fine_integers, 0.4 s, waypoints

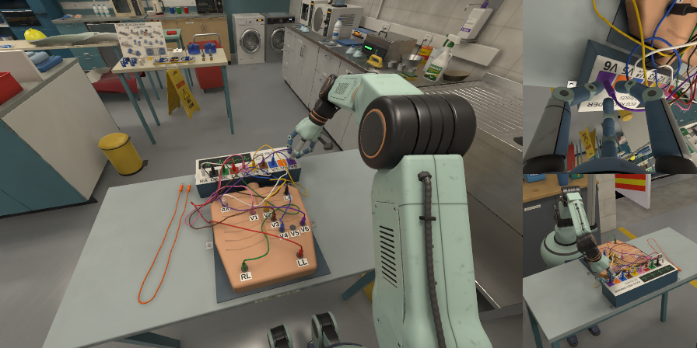R 577 -50 117, 6 39 -92, 11 91 39, 21, tips 0 -20 146, 16 8 146, -17 7 146. Base. Head -13 46. Camera 56 192 587, 68 -16 -72, -22 -97 0
57692,-5007,11711,1843,30396,6162,2146,0,-1965,14646,1639,751,14632,-1712,703,14619,0,0,0,-2246,7988

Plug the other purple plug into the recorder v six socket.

57873,-4601,12661,1911,31422,321,2346,0,-1922,14650,1673,891,14594,-1740,933,14618,-3,-1,-1,-2234,7992
